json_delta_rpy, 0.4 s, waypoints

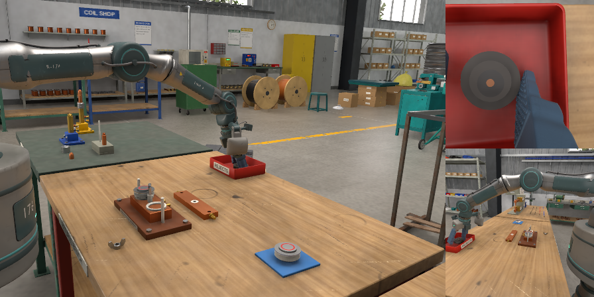R 783 366 24, 34 2 -94, 6 -100 0, 69. Base. Camera 444 -904 432, 20 95 -25, 98 -20 2

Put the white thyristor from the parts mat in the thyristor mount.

{"arm": {"position": {"x": -0.1, "y": -3.1, "z": 37.6}}}
